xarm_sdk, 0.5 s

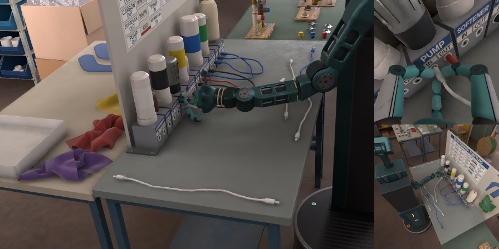R 220 -617 41, -25 -84 -48, -41 54 -73, 18, tips 0 -14 134, 16 9 135, -16 9 135. Base. Camera 1612 21 850, -79 -36 -50, -36 93 -12
arm.set_servo_cartesian([219.5, -617.2, 41.4, -123.3, -28.6, -179.4])
arm.set_gripper_position(101)
arm.move_thumb(0.0, -13.7, 133.9)
arm.move_index(16.4, 9.5, 135.4)
arm.move_middle(-16.2, 9.3, 135.0)
base.move(0.0, 0.0, 0.0)

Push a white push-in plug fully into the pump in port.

arm.set_servo_cartesian([219.5, -605.3, 41.9, -120.3, -29.0, -179.0])
arm.set_gripper_position(123)
arm.move_thumb(0.0, -18.3, 134.8)
arm.move_index(16.0, 8.8, 135.5)
arm.move_middle(-17.2, 9.3, 135.9)
base.move(0.1, 0.0, 0.0)
